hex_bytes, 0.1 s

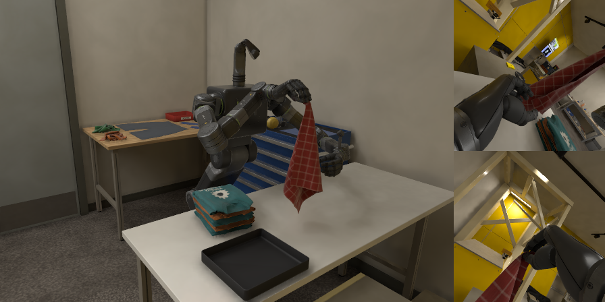R 303 180 1276, 56 50 -66, 32 -87 -38, 0, tips 15 42 123, 21 55 125, 4 50 126, -12 47 122, -28 49 109. L 403 459 1357, -93 9 -36, -36 1 93, 30, tips 15 -24 125, 21 -69 126, 4 -69 125, -13 -70 122, -27 -72 109. Base. Camera 1482, 0 29 96, 100 -2 0

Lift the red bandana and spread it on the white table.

800800800800800800FFF800800800800800800800800800800800800800800800800800800800800800AFA800800800800800800800800800800800800800800800800800800
